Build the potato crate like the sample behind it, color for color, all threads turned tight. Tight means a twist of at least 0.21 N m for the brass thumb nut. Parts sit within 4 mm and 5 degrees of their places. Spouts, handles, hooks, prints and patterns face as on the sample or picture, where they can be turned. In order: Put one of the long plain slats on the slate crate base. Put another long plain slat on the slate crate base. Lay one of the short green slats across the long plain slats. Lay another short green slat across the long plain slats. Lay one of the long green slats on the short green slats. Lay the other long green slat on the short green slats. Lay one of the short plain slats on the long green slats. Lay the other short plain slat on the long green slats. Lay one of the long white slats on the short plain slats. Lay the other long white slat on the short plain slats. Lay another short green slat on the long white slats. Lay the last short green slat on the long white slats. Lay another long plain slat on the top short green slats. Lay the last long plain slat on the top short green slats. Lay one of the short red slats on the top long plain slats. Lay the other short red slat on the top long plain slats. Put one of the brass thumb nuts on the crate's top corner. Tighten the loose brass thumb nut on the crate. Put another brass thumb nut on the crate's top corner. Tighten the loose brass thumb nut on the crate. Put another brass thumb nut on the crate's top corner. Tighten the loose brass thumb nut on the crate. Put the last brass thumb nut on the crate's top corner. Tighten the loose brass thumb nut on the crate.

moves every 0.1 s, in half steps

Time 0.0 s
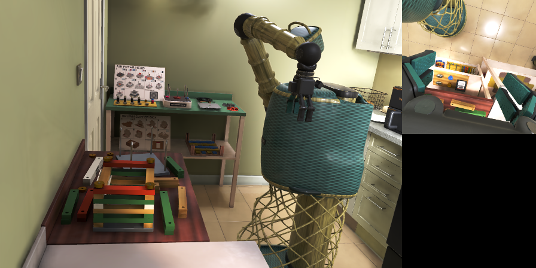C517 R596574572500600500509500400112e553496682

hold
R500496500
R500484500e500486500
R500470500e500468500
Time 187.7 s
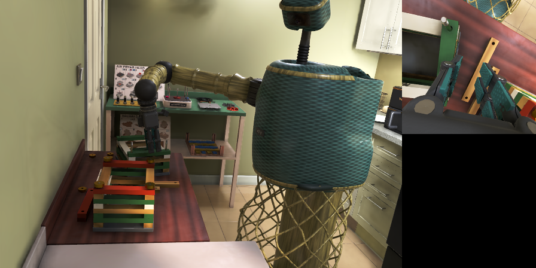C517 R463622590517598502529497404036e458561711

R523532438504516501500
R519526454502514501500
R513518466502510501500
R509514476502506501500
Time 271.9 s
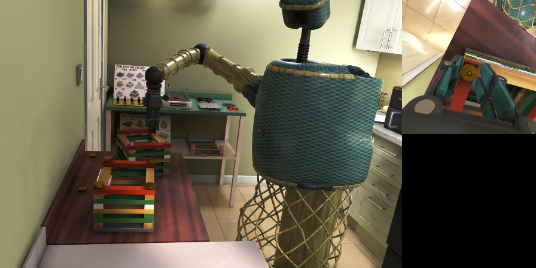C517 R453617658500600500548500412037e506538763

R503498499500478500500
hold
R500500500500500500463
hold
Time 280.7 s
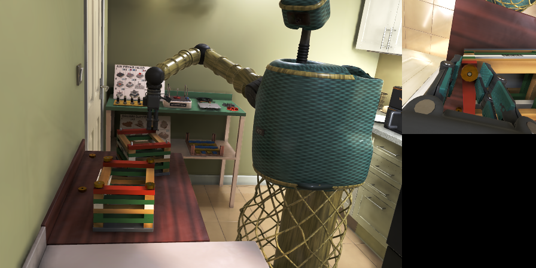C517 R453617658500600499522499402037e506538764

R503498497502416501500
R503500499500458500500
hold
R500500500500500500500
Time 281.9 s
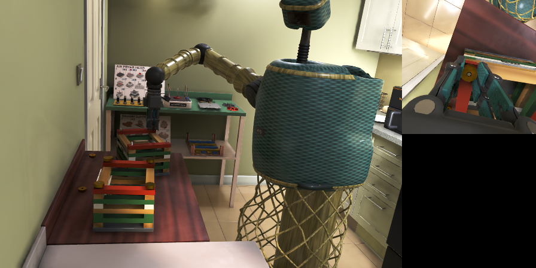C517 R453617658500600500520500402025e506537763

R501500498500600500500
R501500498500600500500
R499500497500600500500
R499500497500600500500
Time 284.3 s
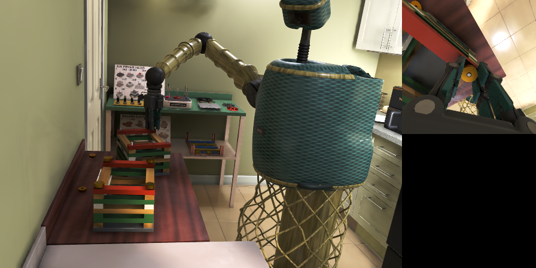C517 R453618658500600501567499574025e507522758

hold
R499498497499534502500e503500503
R499500497499560502500
R499498497500546500500
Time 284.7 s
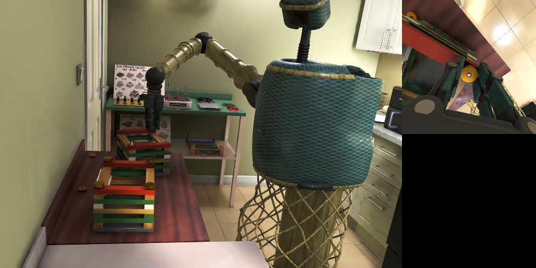C517 R453618658500600500581500558027e507522758

hold
hold
R500498496499502502519
hold
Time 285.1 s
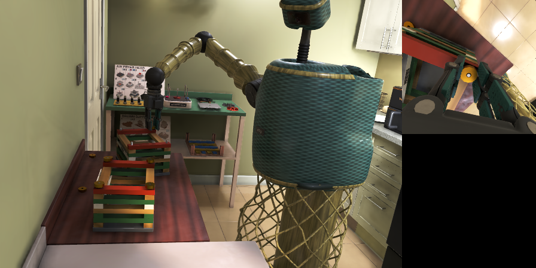C517 R453618658500600500586500552030e507521758

hold
hold
R500498500
R500486500
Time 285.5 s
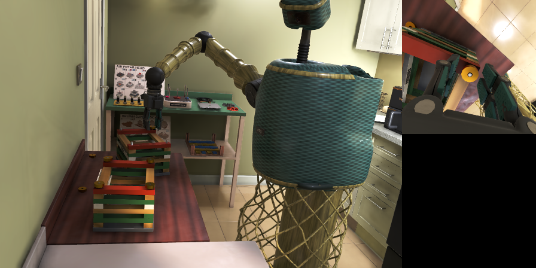C517 R453617658500600500586500552046e507521758

R499470497
R489458494499490497500
R478456490497480497500
R468468484495472496500
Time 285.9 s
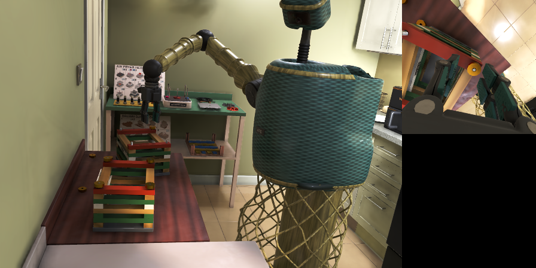C517 R449609656501600499580500560046e508519757

R460486481495466496500
R458496480495464496500
R458498480495464496500
R458500480495464496500
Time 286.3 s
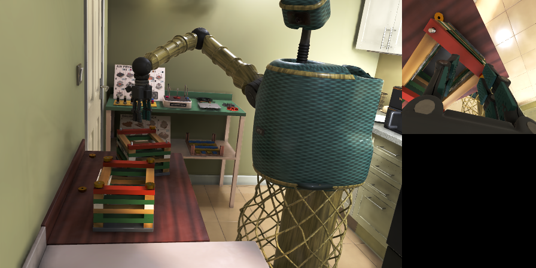C517 R440608652506600496561500580046e502517752

R458500480498462495500
R458500480498462495500
R458500480496464494500
R458500482496464494500
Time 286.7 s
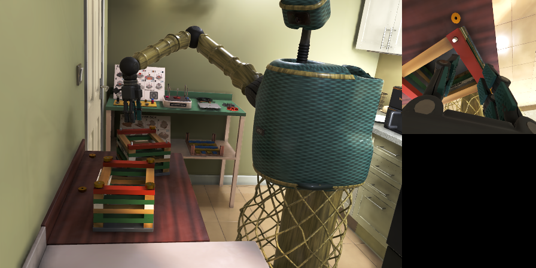C517 R430608649512599496536500593046e494515744

R458500482498464495500
R458500480500464496500
R458502480500464496500
R460506481498464495500
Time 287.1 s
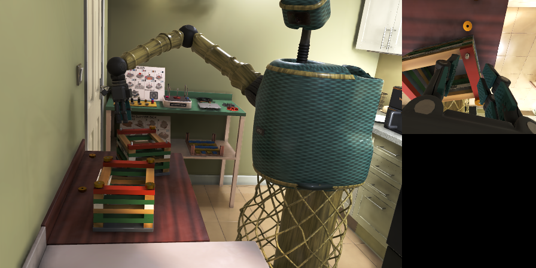C517 R420608645517599499508500600046e485515734

R459510483498464493500
R458520482500462494500
R456530481501464496500
R460546481501466496500
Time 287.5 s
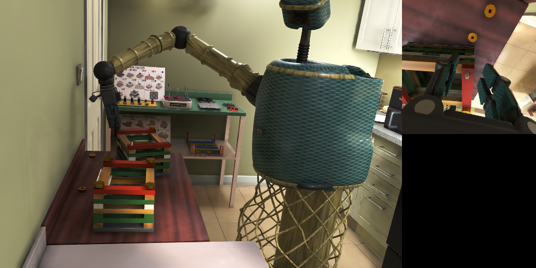C517 R411614641522598504480500598046e476517723

R467560486501470496500
R478568490501480498500
R487566495500490500500
R496550499500496500500
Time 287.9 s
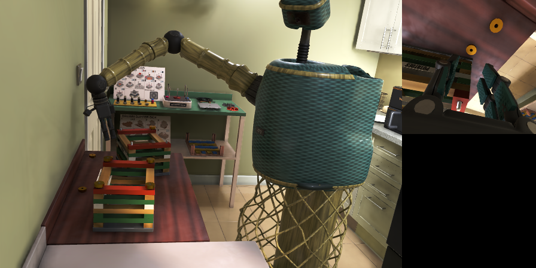C517 R406628639523597508467500594046e469522715

R501532498
R501518498499500502500
R503510499
hold
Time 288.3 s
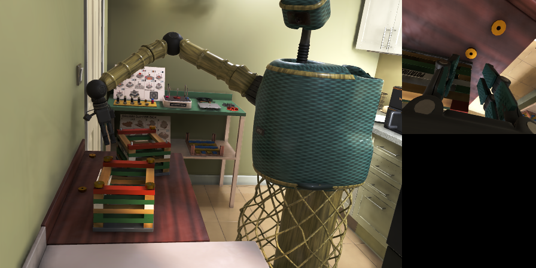C517 R406632639523597508467500594046e468525714

R500502500
R500500500
hold
R503500499500500500496
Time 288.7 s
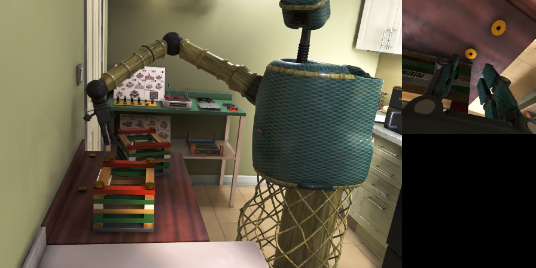C517 R406632639523597508467500594046e468525714

R501510498
R501524498
R503544499
R502558501
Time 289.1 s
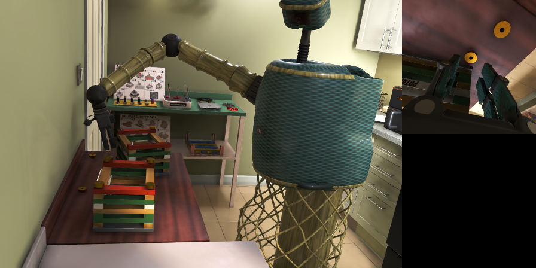C517 R407640639523597508467500594042e466527713

R502558501
R502552501
R503538499
R503526499
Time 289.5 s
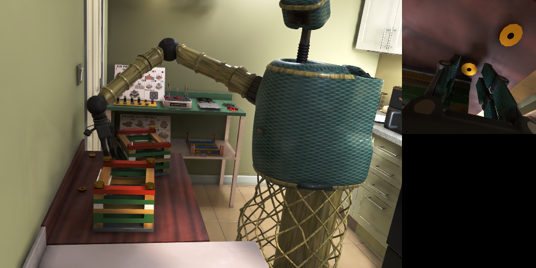C517 R407650639523597508467500594042e463532711

R501516498
R501510498
hold
hold
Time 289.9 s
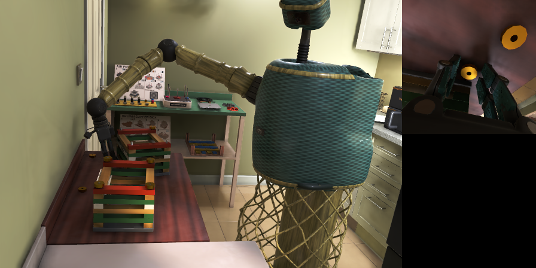C517 R407652639523597508467500594042e463533710

R502498501500500500460
R500498500500500500460
R501500498500500500460
R501500498500500500472
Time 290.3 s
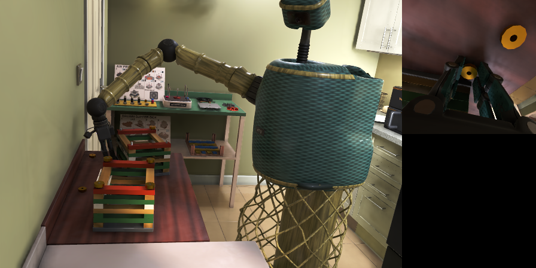C517 R407652639523597508467500594027e463533710

hold
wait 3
R502486501
R502472501
R501450498
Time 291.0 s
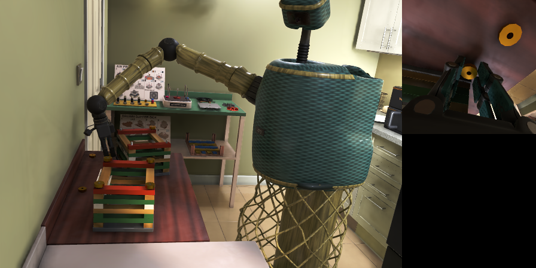C517 R407648640523597508467500594027e464532711

R501432498
R501412498
R503404499
R504398500
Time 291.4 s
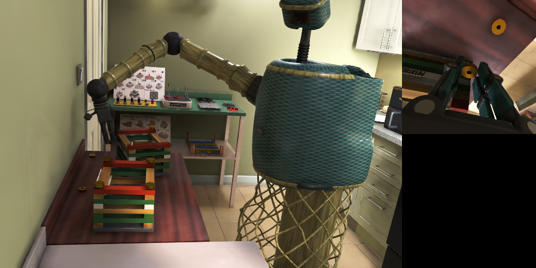C517 R407631639523597507467500594027e468524715

R508398501e525466520
R519404505500498500500e528470528
R531418509
R542448514502498501500
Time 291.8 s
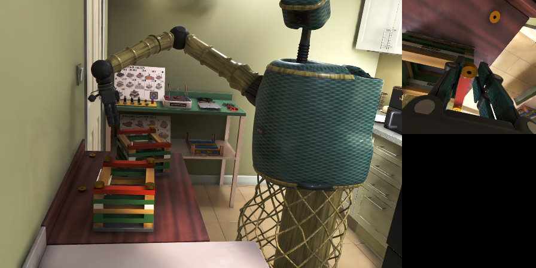C517 R412609641522597507466500594027e475517721

R549478516502496501500
R542496514
R529500509498498499500
R518502504
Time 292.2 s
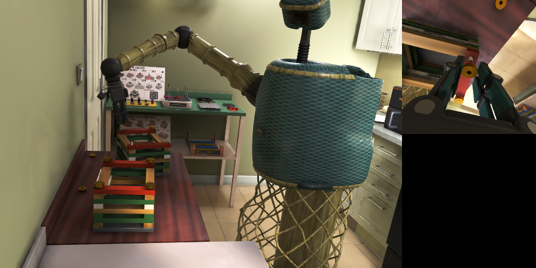C517 R420609644521597508464500593027e480516728

R510500502
hold
hold
hold
R497500497503500497500
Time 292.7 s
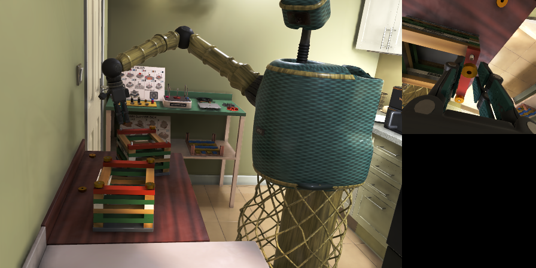C517 R421609644521597508464500593027e480516729

R493502495505500493500
R488508491504500491500
R488512493504500491500
R493516497503500493500
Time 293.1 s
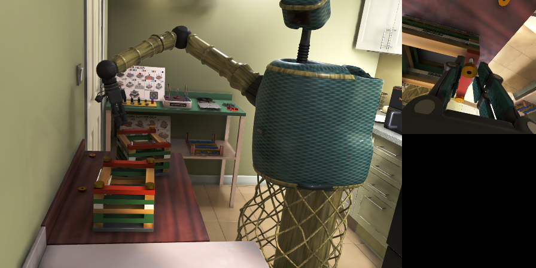C517 R418610643528596511464500593027e477516723

R499516497
R501514498
R503508499
R503504499
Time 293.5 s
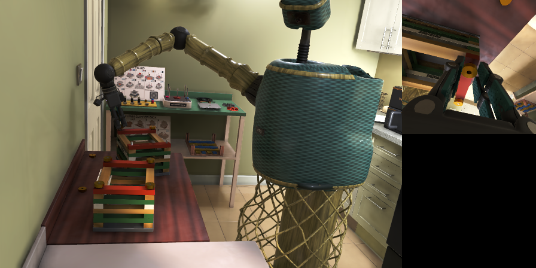C517 R418613643529595511464500593027e475518722

hold
hold
hold
R501502498
R501504498
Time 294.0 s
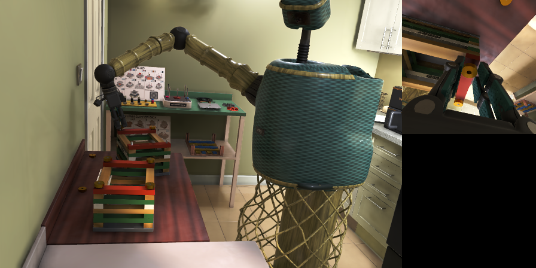C517 R418614643529595511464500593027e475518722

R500506500
R503506499500500500511
R503504499
hold
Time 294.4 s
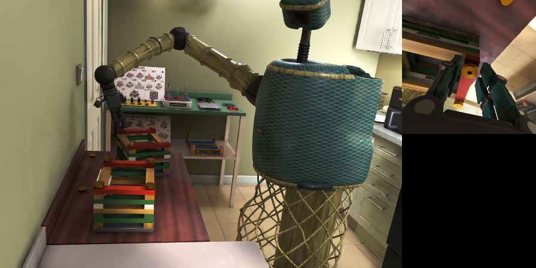C517 R418615643529595511464500593038e475518722

hold
hold
R501498498498500506500
R503500499496500511500
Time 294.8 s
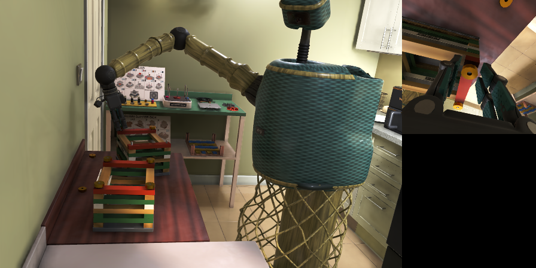C517 R418615643526596510464500593038e475518722

R504502501493500519500
R504502501489500524500
R504500501488500526500
R504500501491500524500
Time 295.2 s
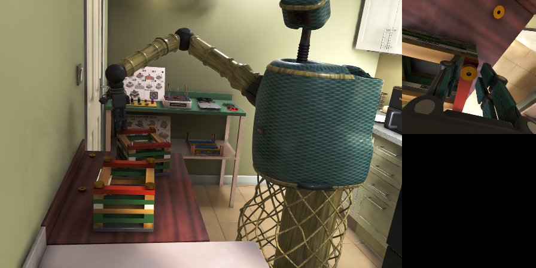C517 R419616643509600503464500593038e481519731

R503500499494500517500
R503500497496500511500
R503500499497500507500
R502500501498500506500
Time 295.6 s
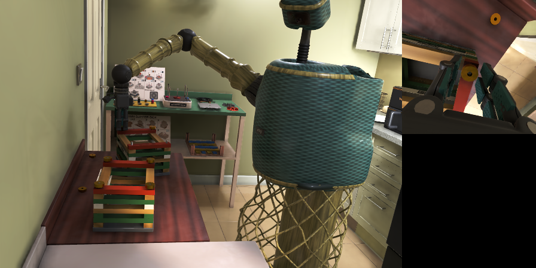C517 R419616643501600500464500593038e484519736

hold
hold
hold
R501498498500500500462
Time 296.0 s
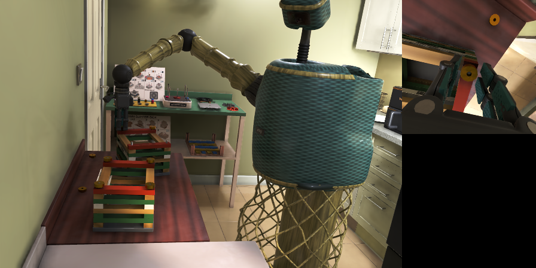C517 R419616643500600500464500593038e484520736

hold
hold
hold
R500500500500524500500
